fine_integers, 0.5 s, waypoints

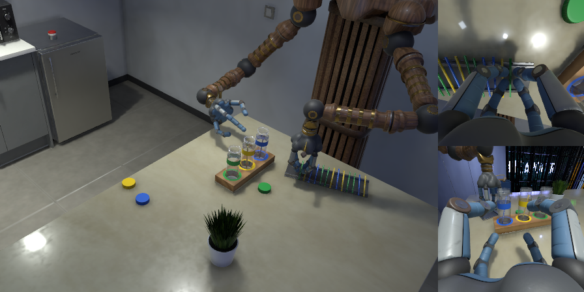R 644 -175 129, 28 96 0, 68 -20 -70, 97, tips 0 -58 179, 59 0 179, 0 58 179, -59 -1 179. L 617 167 56, 0 0 -100, 93 -36 0, 20, tips 0 20 179, 20 0 178, 0 -20 179, -20 0 178. Base. Camera 1910 758 1123, -63 -51 -58, -66 75 6
64388,-17475,12906,-15800,-4080,-8431,9730,0,-5847,17878,5884,-4,17865,31,5843,17905,-5873,-52,17883,61683,16738,5598,-25860,-17804,58,2048,0,1991,17899,1991,0,17836,-16,-2016,17852,-1997,36,17844,0,0,0

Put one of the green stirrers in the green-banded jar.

64429,-17535,12873,-15799,-4078,-8428,9769,0,-5902,17824,5874,47,17791,44,5914,17909,-5862,-43,17890,59622,15784,5763,-25866,-17803,18,2089,0,2019,17912,2066,-1,17822,-17,-2104,17822,-2082,35,17831,-2,-89,4
